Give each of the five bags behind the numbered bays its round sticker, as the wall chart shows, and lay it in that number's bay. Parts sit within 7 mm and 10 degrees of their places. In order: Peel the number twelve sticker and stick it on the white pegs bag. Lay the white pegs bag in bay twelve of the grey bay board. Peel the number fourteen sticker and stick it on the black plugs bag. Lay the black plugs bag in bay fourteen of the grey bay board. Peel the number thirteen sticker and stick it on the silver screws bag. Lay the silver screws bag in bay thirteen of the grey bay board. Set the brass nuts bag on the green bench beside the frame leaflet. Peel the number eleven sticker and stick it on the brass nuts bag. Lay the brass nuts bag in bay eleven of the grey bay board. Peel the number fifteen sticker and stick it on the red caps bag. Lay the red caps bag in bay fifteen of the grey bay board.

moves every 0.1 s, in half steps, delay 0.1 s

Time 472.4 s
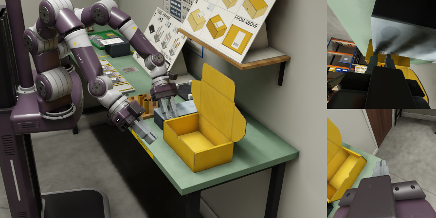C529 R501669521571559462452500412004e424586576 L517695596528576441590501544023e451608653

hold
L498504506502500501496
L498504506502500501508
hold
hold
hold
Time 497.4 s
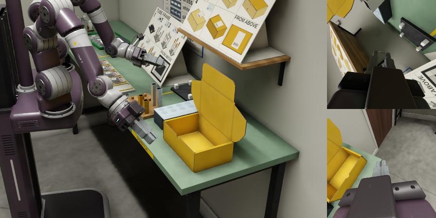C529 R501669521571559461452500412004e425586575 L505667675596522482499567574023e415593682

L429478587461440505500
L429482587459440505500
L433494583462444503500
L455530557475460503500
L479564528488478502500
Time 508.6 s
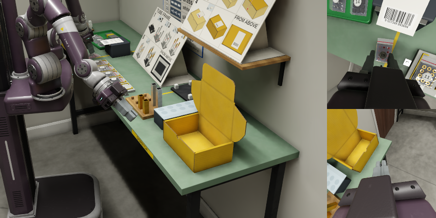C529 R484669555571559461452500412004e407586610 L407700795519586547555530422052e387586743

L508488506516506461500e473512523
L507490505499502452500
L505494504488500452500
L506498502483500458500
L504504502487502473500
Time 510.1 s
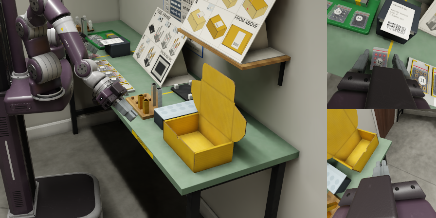C529 R484669555571559461452500412004e407586610 L410702797558567547562500422068e376595759

L500524500
L498516499
L499510497
L500504500
L500502500
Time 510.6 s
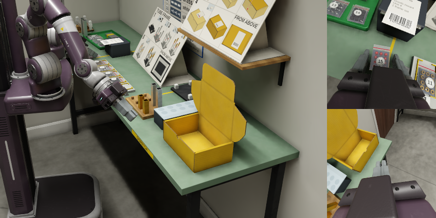C529 R484669555571559461452500412004e407586610 L410707797558567547563500422068e376599763

hold
hold
L500498500500500500482
hold
hold
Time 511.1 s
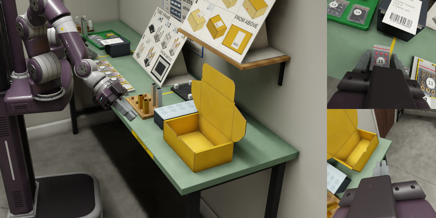C529 R484669555571559461452500412004e407586610 L410707797558567547563500422053e376599763

hold
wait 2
L501492498
L502482496
L504466491500500504500
L509452478502500512500
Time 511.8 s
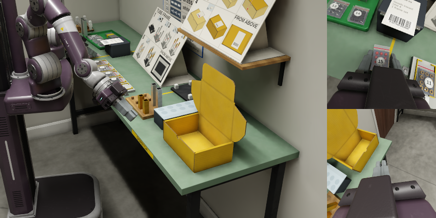C529 R484669555571559461452500412004e407586610 L410705796558567547563501422051e377595759

L523448451504502526500
L536450424504506536500e545436363
L545458402498512540500e529446352
L547468392487514540500e507458369
L544478401473512534500
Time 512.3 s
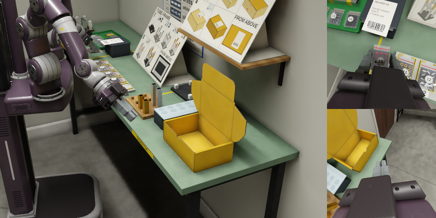C529 R484669555571559461452500412004e407586610 L419692779539580545556518419051e384580727

Re501502498 L537486418464506528500e508470471
Re500502500 L536490430461500527500e525474502
L541494422454498533500e537490511
L546494411450496542500
L548488407455494551500
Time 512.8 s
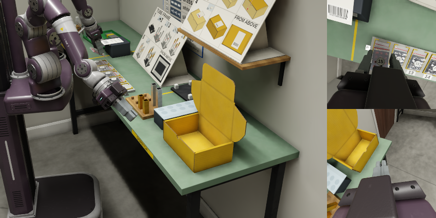C529 R484669555571559461452500412004e407587610 L428688757513598514551505414051e390576723

L543490414467496553500
L534494430487502542500
L525498445503506529500
L522498453510508524500
Re500500500 L522498453510508522500e555512477
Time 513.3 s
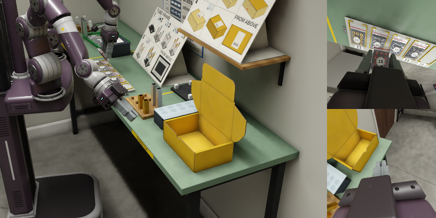C529 R484669555571559461452500412004e407587610 L438687738476597500549512414051e407581722

L528498444525514513500
L533502431542524503500
L535500426550528484500
L534500430548528468500
L533502436539526453500
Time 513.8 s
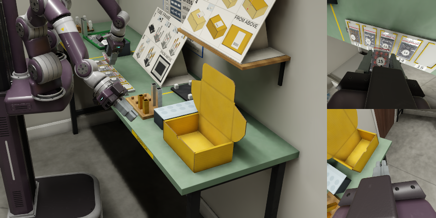C529 R484669555571559461452500412004e407587610 L446686720478591535534541416051e413582705

L533504438529524445500
L533506438517520438500
L533508438504518434500
L532512440491514433500
L531514441481512436500
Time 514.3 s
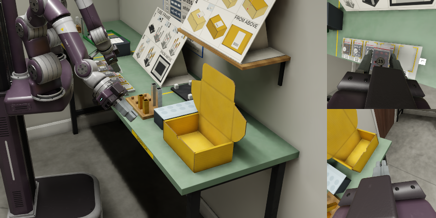C529 R484669555571559461452500412004e407587610 L455688703532580552541537417051e406583692

L526520448474510443500
L521526455472508453500
L515528469478506469500
L507528483487504484500
L502520494494502493500
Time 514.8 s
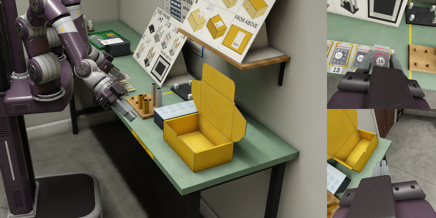C529 R484669555571559461452500412004e407587610 L460694691565568535544503410051e406589685

L500514500497500497500e503514497
Re504494495 Le501508503
L499502502498502499500
hold
hold
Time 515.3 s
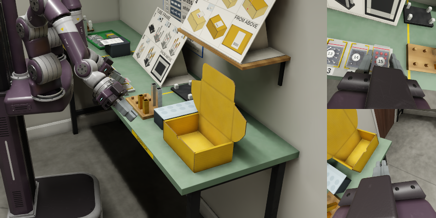C529 R484669555571559461452500412004e407586610 L460697691567567532544500410051e407591685

hold
hold
L498498504
L498498506
hold
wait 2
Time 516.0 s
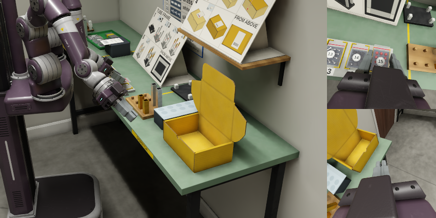C529 R484669555571559461452500412004e407586610 L460697691567567532544500410051e407591685

L498510499500498500500
L497520497
Re500498500 L499524497e506522490
L501522498
L497518501
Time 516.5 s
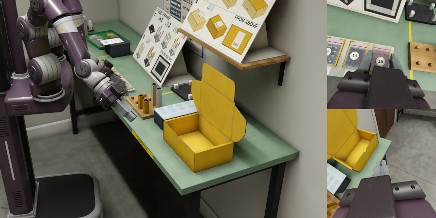C529 R484669555571559461452500412004e407586610 L460701690567567533544500410051e408595683

L497514501
L499508502
L499504502500500500515
hold
hold
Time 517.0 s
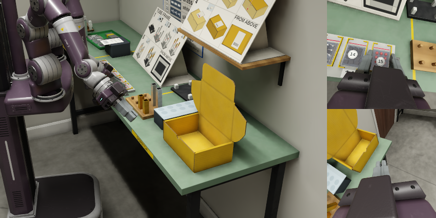C529 R484669555571559461452500412004e407586610 L460704690567567533544500410066e410597681

hold
hold
hold
L499490502e491494511
L499478502e482486518
L498460504e471470529
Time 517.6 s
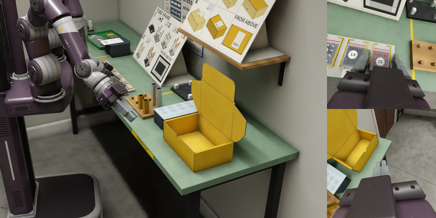C529 R484669555571559461452500412004e407586610 L460702690567567533544500410066e408596683

L496442500e462456534
L484424496
L470414488
L446434478
L433464470
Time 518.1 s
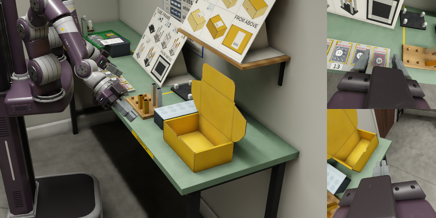C529 R484669555571559461452500412004e407586610 L454683687567567533544500410066e393583693

L442484473
L458494482
L480498492
hold
L499500502
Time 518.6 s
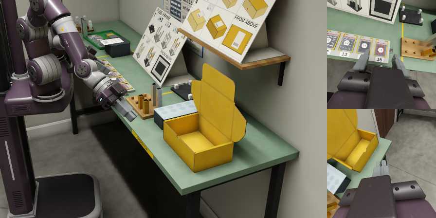C529 R484669555571559461452500412004e407586610 L444681683567567533544500410066e388582693

hold
hold
B498506500
B493517500
B488530500
B484541500
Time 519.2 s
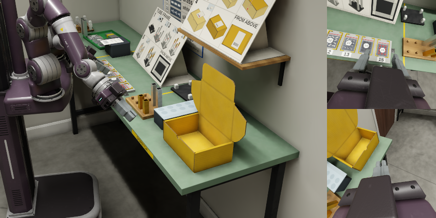C529 R481670560571559462452501412004e403586616 L441681688566567533544501410066e384582699

B480550500
B478556500
B477559500
B476560499
B477558499
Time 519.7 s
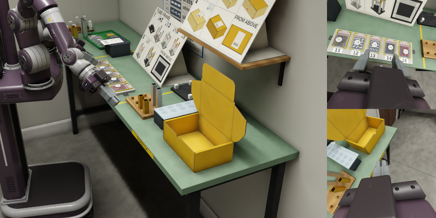C529 R463669587571559461452500412004e386586642 L424681715567567533544500410066e367582725

B479553500
B482546500
B486536500
B490524500
B495512500
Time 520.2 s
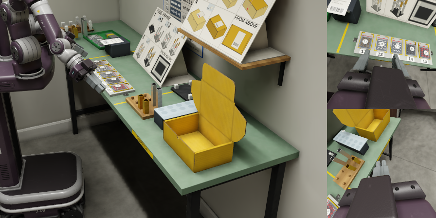C529 R450668608571559461452500412004e374586662 L410681736567567533544500410066e355582745

hold
hold
hold
hold
hold
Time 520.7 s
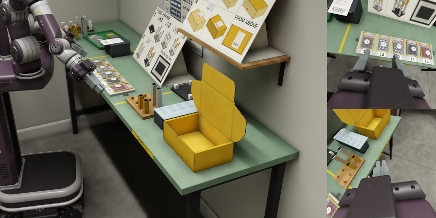C529 R450669607571559461452500412004e373586663 L411681736567567533544500410066e354582746

hold
hold
L506504511499500502500
L511510524
L517516537498500504500
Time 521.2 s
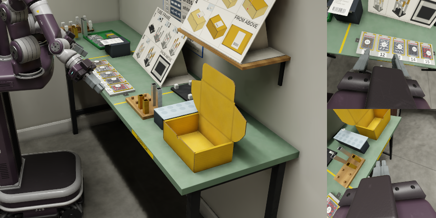C529 R450669608571559461452500412004e373586663 L412682738566567533544500410066e355582747

L522522546498500506500
L527526555495500507500
L530528558495500507503
L531528561495500507500
L531528561497500507500
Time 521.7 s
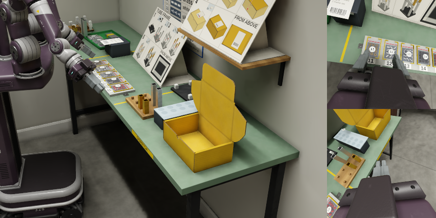C529 R450669608571559461452500412004e373586663 L419689752562572530544500410069e361584752

L527526555498500506500
L522520546498500504500
L515512530499500502500
L508506518499500502500
L504504510
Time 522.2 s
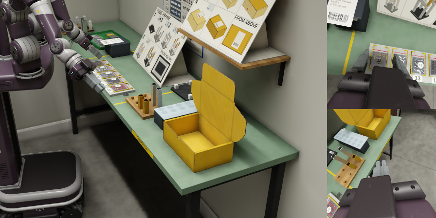C529 R450669608571559461452500412004e373586663 L425694762559575529544500410069e366587756

L503502508
hold
hold
hold
L498512499498500499500
L497524497
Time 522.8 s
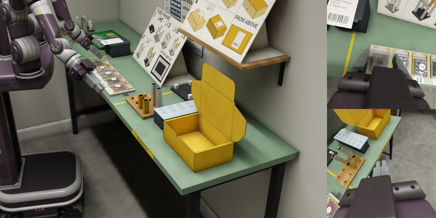C529 R450669608571559461452500412004e373586663 L425695763559575529544500410069e367588756

L496528498
L498528499
L500524500e521516491
L499518502e519512491
L497510501
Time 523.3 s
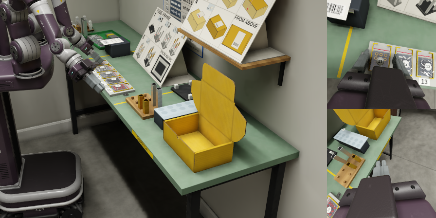C529 R450669608571559461452500412004e373586663 L425702763559575529544500410069e372593754

L497506501
hold
hold
hold
L500498500500498500481
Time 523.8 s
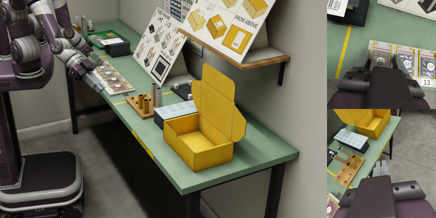C529 R450669608571559461452500412004e373586663 L425704763559575529544500410069e372593753

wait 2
L499500502
L499500502500500500496
hold
L501500503
L503500503
hold
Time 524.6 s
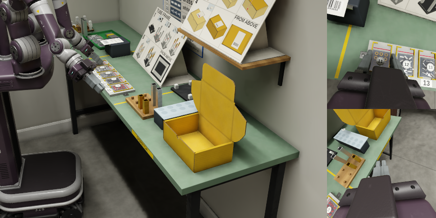C529 R450669608571559461452500412004e373586663 L425704763559575529545500411053e373593753

L499500502
L499500502500500500513
hold
hold
hold
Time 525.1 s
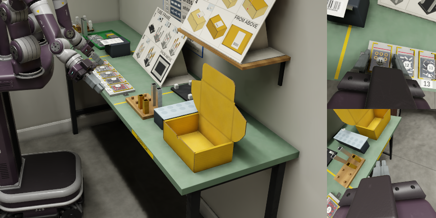C529 R450669608571559461452500412004e373586663 L426704763559575529545500411066e373594753

hold
hold
R499498502500500500526 L497490501
R499498502500500500540 L498478499
R497498501500500500540 L495460496
R497498501500500500536 L492444488
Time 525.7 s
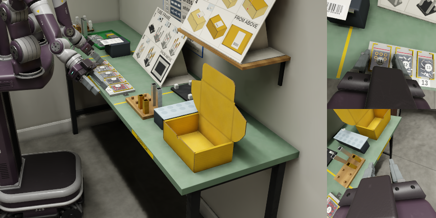C529 R450669608571559461452500412059e373586663 L425699762559575529545500411066e370590754

L483432473
L476426459
L472428447
L469434444
L470448448
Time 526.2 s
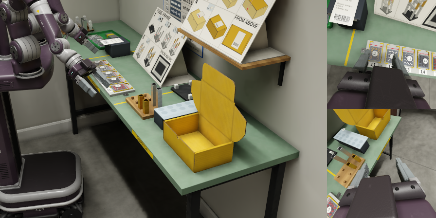C529 R450669608571559461452500412080e373586663 L419681751559575529545500410066e355579757

L475464457
L486478472
L493488486
hold
L498498499
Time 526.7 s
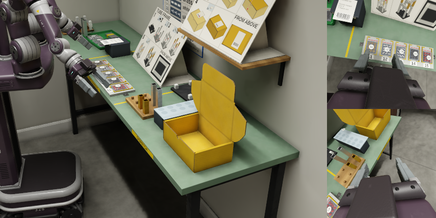C529 R450669608571559461452500412080e373586663 L415675744559575529545500411066e351577758

hold
hold
hold
hold
R501498503
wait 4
